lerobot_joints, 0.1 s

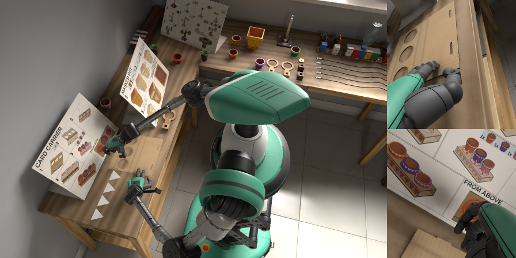R joints 56 20 -80 59 35 -37 60, 605 -63 802, 1 20 -98, 100 1 1, 29, tips 16 17 109, 16 77 110, 6 44 74, -10 40 66, -21 39 59. L joints 28 30 -55 81 62 -46 -40, 426 62 748, 0 3 -100, -36 93 3, 49, tips 52 -87 76, 27 -143 97, 5 -158 96, -10 -38 59, -21 -38 55. Torso joints 353. Base. Camera 45 567 2153, 13 -54 -83, -97 -23 0
{"right_j1.pos": 55.7, "right_j2.pos": 20.2, "right_j3.pos": -80.2, "right_j4.pos": 58.8, "right_j5.pos": 35.2, "right_j6.pos": -36.9, "right_j7.pos": 60.5, "right_grip.pos": 30, "right_thumb_x.pos": 15.9, "right_thumb_y.pos": 17.1, "right_thumb_z.pos": 108.6, "right_index_x.pos": 15.9, "right_index_y.pos": 77.3, "right_index_z.pos": 110.1, "right_middle_x.pos": 6.3, "right_middle_y.pos": 44.0, "right_middle_z.pos": 73.6, "right_ring_x.pos": -10.1, "right_ring_y.pos": 40.1, "right_ring_z.pos": 65.8, "right_little_x.pos": -21.0, "right_little_y.pos": 39.3, "right_little_z.pos": 59.0, "left_j1.pos": 27.8, "left_j2.pos": 29.9, "left_j3.pos": -55.0, "left_j4.pos": 80.9, "left_j5.pos": 61.6, "left_j6.pos": -46.3, "left_j7.pos": -40.1, "left_grip.pos": 51, "left_thumb_x.pos": 51.7, "left_thumb_y.pos": -86.9, "left_thumb_z.pos": 75.8, "left_index_x.pos": 27.3, "left_index_y.pos": -143.2, "left_index_z.pos": 96.9, "left_middle_x.pos": 4.6, "left_middle_y.pos": -157.6, "left_middle_z.pos": 96.1, "left_ring_x.pos": -9.9, "left_ring_y.pos": -37.9, "left_ring_z.pos": 58.5, "left_little_x.pos": -20.7, "left_little_y.pos": -37.8, "left_little_z.pos": 54.5, "t1.pos": 353.1, "forward.pos": 0.0, "left.pos": 0.0, "turn_left.pos": 0.0}

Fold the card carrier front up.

{"right_j1.pos": 55.8, "right_j2.pos": 19.8, "right_j3.pos": -80.2, "right_j4.pos": 57.7, "right_j5.pos": 36.0, "right_j6.pos": -36.4, "right_j7.pos": 59.7, "right_grip.pos": 29, "right_thumb_x.pos": 15.9, "right_thumb_y.pos": 17.4, "right_thumb_z.pos": 107.5, "right_index_x.pos": 16.0, "right_index_y.pos": 76.3, "right_index_z.pos": 108.5, "right_middle_x.pos": 6.3, "right_middle_y.pos": 43.0, "right_middle_z.pos": 73.4, "right_ring_x.pos": -10.0, "right_ring_y.pos": 40.6, "right_ring_z.pos": 66.1, "right_little_x.pos": -21.0, "right_little_y.pos": 39.3, "right_little_z.pos": 59.8, "left_j1.pos": 27.9, "left_j2.pos": 28.4, "left_j3.pos": -55.7, "left_j4.pos": 77.0, "left_j5.pos": 61.9, "left_j6.pos": -45.5, "left_j7.pos": -42.0, "left_grip.pos": 38, "left_thumb_x.pos": 51.8, "left_thumb_y.pos": -86.8, "left_thumb_z.pos": 75.9, "left_index_x.pos": 25.3, "left_index_y.pos": -138.7, "left_index_z.pos": 102.4, "left_middle_x.pos": 4.3, "left_middle_y.pos": -150.0, "left_middle_z.pos": 105.8, "left_ring_x.pos": -10.1, "left_ring_y.pos": -37.7, "left_ring_z.pos": 58.6, "left_little_x.pos": -20.1, "left_little_y.pos": -37.2, "left_little_z.pos": 54.5, "t1.pos": 352.7, "forward.pos": 0.0, "left.pos": -0.1, "turn_left.pos": 0.0}
